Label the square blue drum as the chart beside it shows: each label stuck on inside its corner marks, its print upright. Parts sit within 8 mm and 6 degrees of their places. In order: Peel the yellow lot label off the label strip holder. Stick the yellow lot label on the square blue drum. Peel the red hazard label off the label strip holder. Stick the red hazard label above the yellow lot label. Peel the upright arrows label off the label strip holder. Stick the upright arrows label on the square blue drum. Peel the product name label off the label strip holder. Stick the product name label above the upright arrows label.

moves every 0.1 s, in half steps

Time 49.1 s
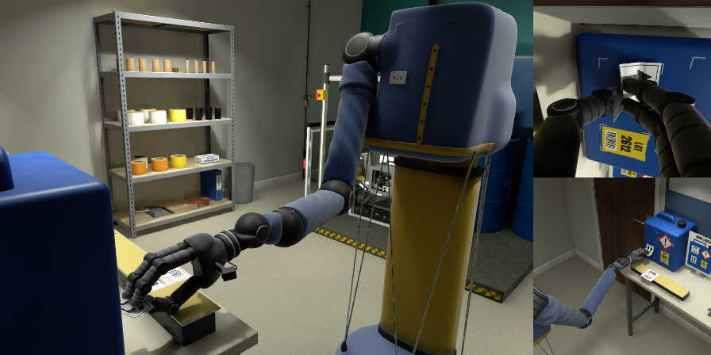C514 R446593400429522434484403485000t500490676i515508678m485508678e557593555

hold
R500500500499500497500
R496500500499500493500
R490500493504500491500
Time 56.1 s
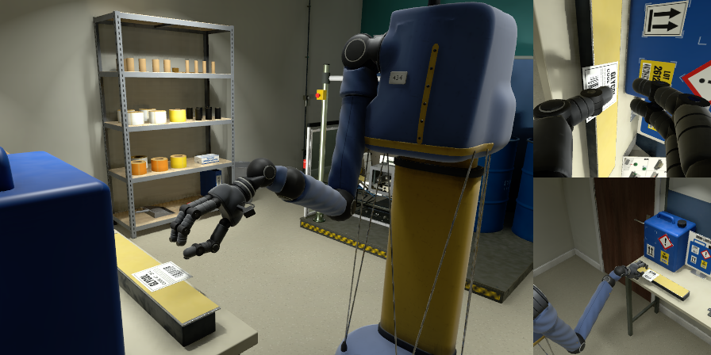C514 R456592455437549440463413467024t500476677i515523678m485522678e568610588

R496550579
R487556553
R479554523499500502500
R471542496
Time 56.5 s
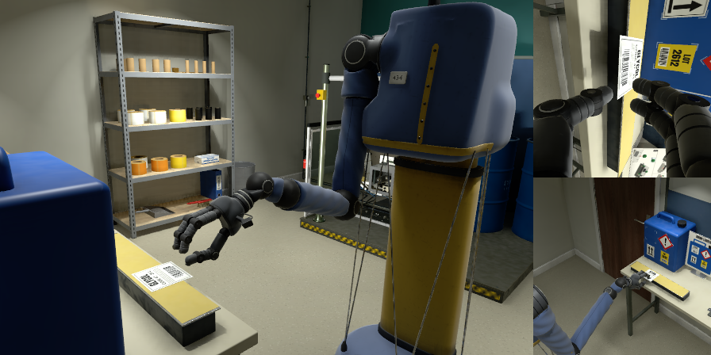C514 R453603466435547440465412468024t500476677i515523678m485522678e574614599

R469526480
R473508473
R476498476
R487494485
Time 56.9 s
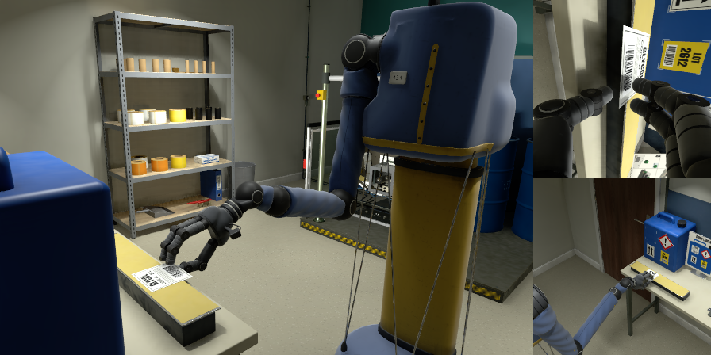C514 R446607462435547440465412468024t500476677i515523678m485522678e569612595

hold
hold
hold
R501488498503500499500t500503500i500497500m500497500
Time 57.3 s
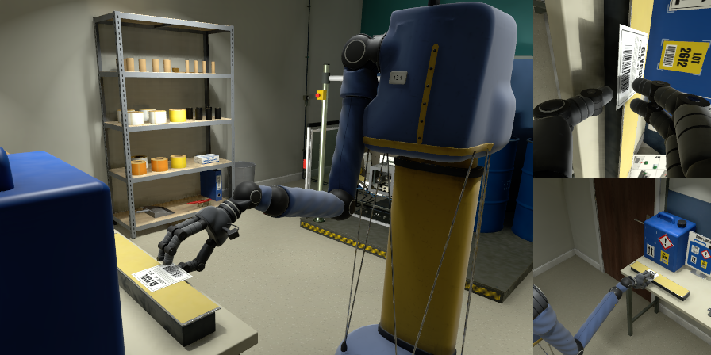C514 R445607461435547440465412468024t500476677i515523678m485522678e569612595

R497478497503500497500t500505498i500498499m500497499
R495478496510500491500t500504500i500497500m500497500
R496486498516500483500t500504499m500498500
R499488497518500479500t500509497i500493498m500493498
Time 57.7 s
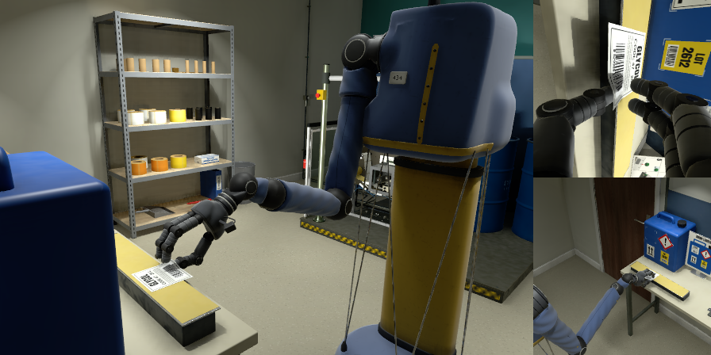C514 R444604460439555443459417462017t500481676i515520678m485519678e564610590

R500490496520500480500t500504500i500496500m500496500
R498488495520500480500t500502501i500497501m500496501
R497488497520500480500t500500502i500498501m500498501
R501492498513500486500t500501501i500496501m500497501
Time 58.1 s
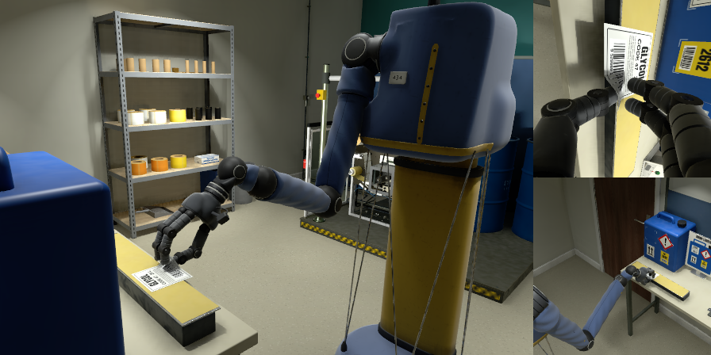C514 R443603460448571452448430452008t500485676i515516678m485515678e552605584

Rt500504499i500497499m500497499
R504496500t500501500i500498500m500499500
Rt500504499i500497499m500497499
Rt500502500i500498500m500497500
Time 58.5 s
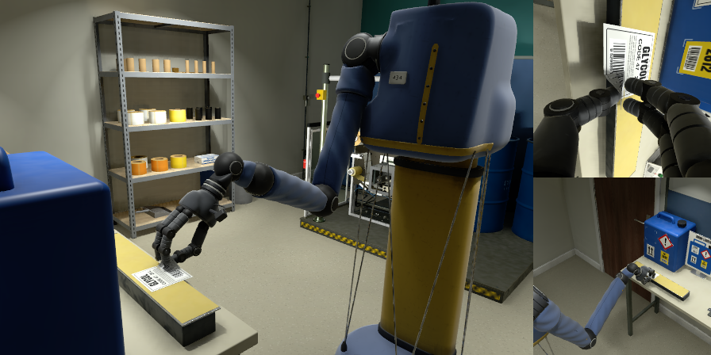C514 R444603460450573453446432450002t500487676i515512678m485512678e550604583

Rt500504500i500496500m500496500
Rt500503501i500496501m500496501
Rt500501500i500501500m500499500
Rt500508496i500494497m500493497
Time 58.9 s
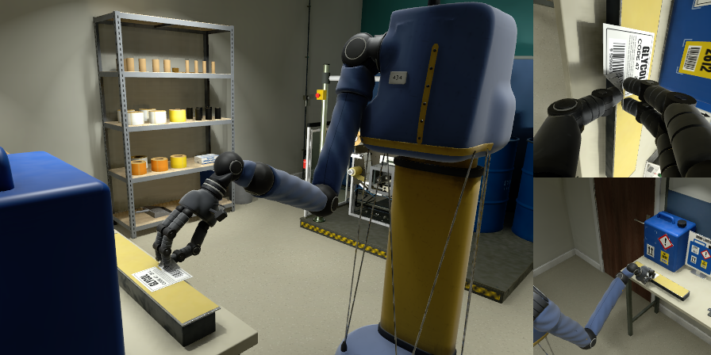C514 R444603460450573453446432450000t500489677i515511679m485510679e550604583

Rt500516491i500488493m500487493
Rt500521488i500483492m500483491
Rt500520489
R502492501m500483492
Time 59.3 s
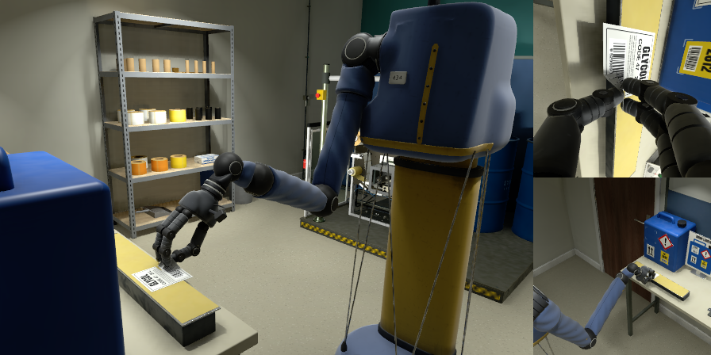C514 R443603460450573454446432450000t500492675i515509677m485509677e550604583

R504488502
R504484502
R505482502
R505482502
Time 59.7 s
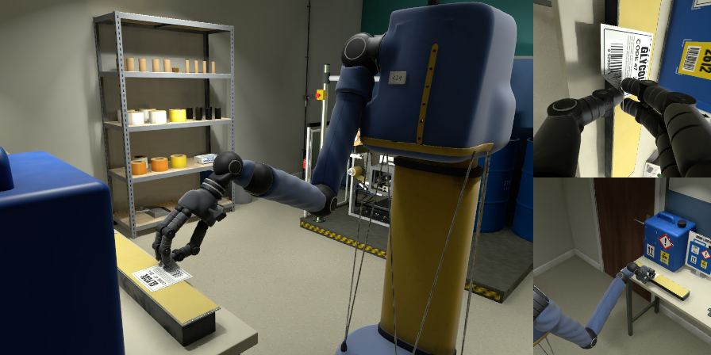C514 R443602459450573454446432450000t500491675i515508677m485509677e549604583

R503484503
R501486503
R502492501
hold
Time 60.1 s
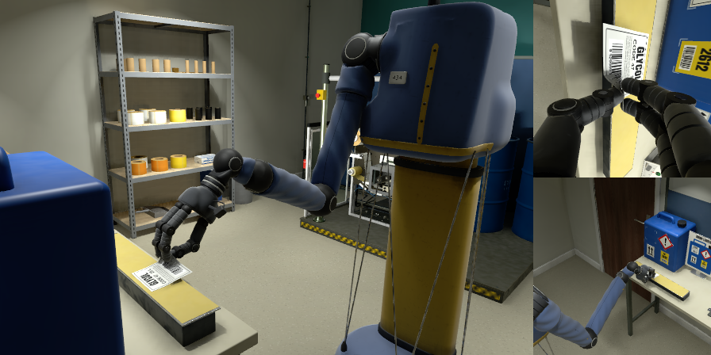C514 R443601460450573453446432450000t500491675i515508677m485509677e549604582

hold
hold
hold
hold
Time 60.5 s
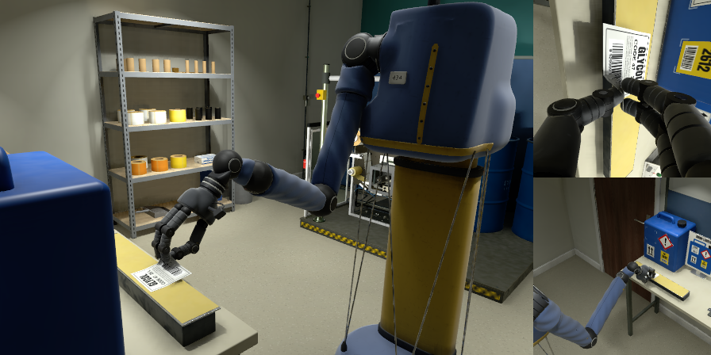C514 R443601459450573454446432450000t500491675i515508677m485509677e549604582

hold
hold
R504496502
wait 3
R509472508490500513500
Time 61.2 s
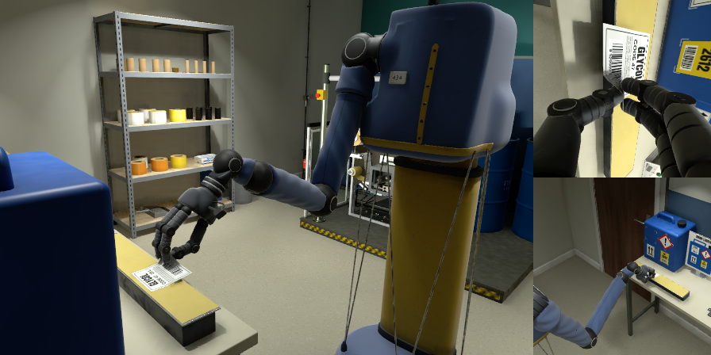C514 R443601460450573454446432450000t500491675i515508677m485509677e549604582

R518446514479500523500
R523436512475500528500
R523434503475500528500
R521434492473500527500
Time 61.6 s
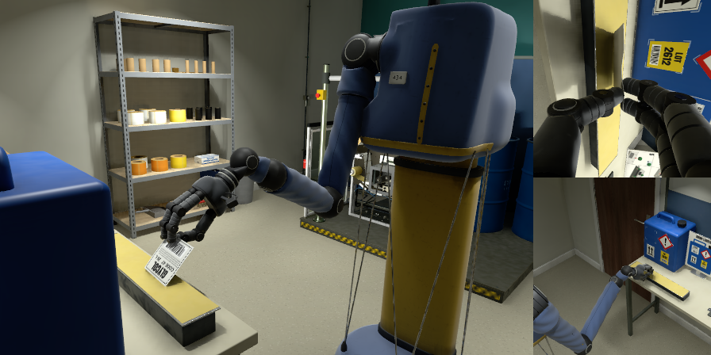C514 R447589461438554443460416463000t500491675i515508677m485509677e558609590

R520432478473500527500
R522430466475500528500
R521426457474500530500
R521426448472500529500
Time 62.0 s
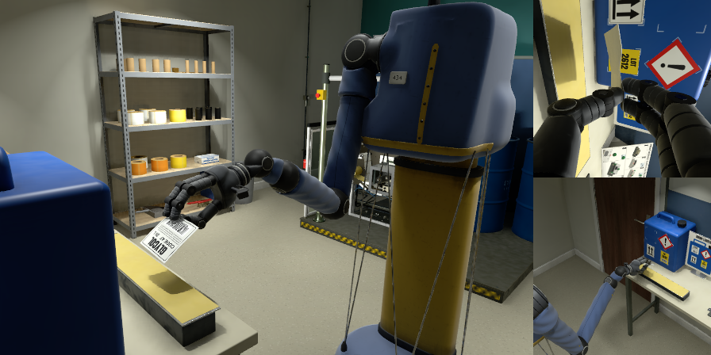C514 R450573454430530435478404480000t500491675i515508677m485509677e563610591

R519426441472500529500
R517430436474500530500
R514434432474500530500
R511440430473500527500
